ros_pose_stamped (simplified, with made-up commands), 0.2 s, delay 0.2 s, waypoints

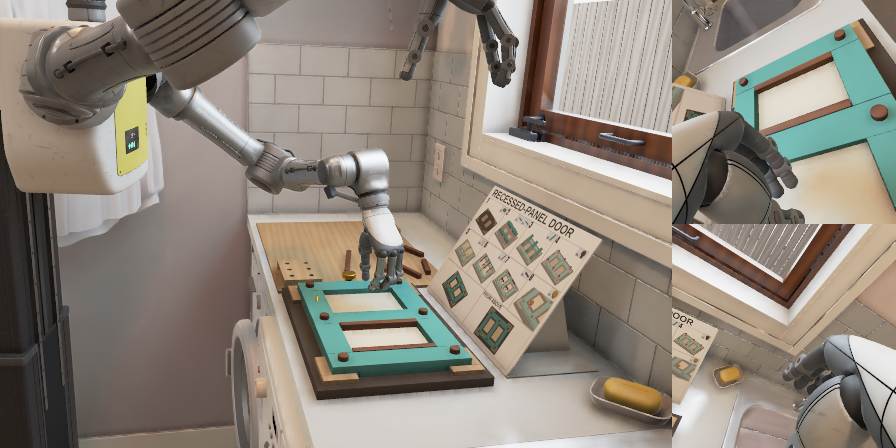R 626 -316 528, 0 0 -100, 99 -10 0, 104, tips 9 -10 133, 25 112 135, 7 113 135, -11 113 131. L 585 50 90, -11 20 -97, -47 85 23, 19, tips 16 -33 135, 25 -68 135, 6 -68 135, -11 -69 131. Base. Camera 423 -1147 560, 7 96 -28, 100 -6 5
right_pose: {position: {x: 0.6259, y: -0.3157, z: 0.5279}, orientation: {x: -0.743, y: -0.669, z: 0.001, w: 0.002}}
right_gripper: {position: 0.1037}
right_thumb: {thumb_x: 0.0088, thumb_y: -0.0099, thumb_z: 0.1331}
right_index: {index_x: 0.0249, index_y: 0.1122, index_z: 0.1349}
right_middle: {middle_x: 0.0065, middle_y: 0.1127, middle_z: 0.1353}
right_ring: {ring_x: -0.0114, ring_y: 0.1131, ring_z: 0.1313}
left_pose: {position: {x: 0.5845, y: 0.0505, z: 0.0897}, orientation: {x: 0.249, y: -0.962, z: -0.113, w: 0.028}}
left_gripper: {position: 0.0193}
left_thumb: {thumb_x: 0.0156, thumb_y: -0.0326, thumb_z: 0.1345}
left_index: {index_x: 0.0246, index_y: -0.0681, index_z: 0.1349}
left_middle: {middle_x: 0.0060, middle_y: -0.0682, middle_z: 0.1348}
left_ring: {ring_x: -0.0113, ring_y: -0.0691, ring_z: 0.1315}
base: {forward: 0.0000, left: 0.0000, turn_left: 0.000}

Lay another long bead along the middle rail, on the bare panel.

right_pose: {position: {x: 0.6261, y: -0.3173, z: 0.5275}, orientation: {x: -0.743, y: -0.669, z: 0.001, w: 0.001}}
left_pose: {position: {x: 0.5783, y: 0.1479, z: 0.0894}, orientation: {x: 0.390, y: -0.918, z: -0.067, w: 0.027}}
left_gripper: {position: 0.0196}
left_thumb: {thumb_x: 0.0153, thumb_y: -0.0321, thumb_z: 0.1344}
left_middle: {middle_x: 0.0060, middle_y: -0.0683, middle_z: 0.1348}
base: {forward: 0.0000, left: 0.0001, turn_left: 0.000}
